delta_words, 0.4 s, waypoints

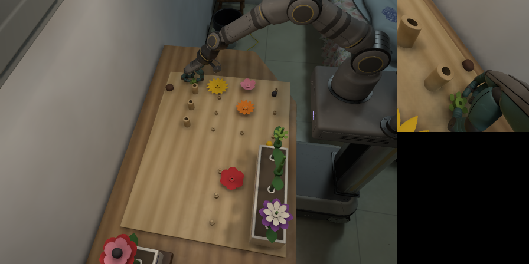R -85 864 790, 0 100 0, -100 0 -3, 14, tips 14 21 91, 14 58 92, 5 37 62. Base. Camera 878, -6 85 53, 100 7 0

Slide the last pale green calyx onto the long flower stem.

R right 0 close 9t501505500i501492500m500500500 B500500500
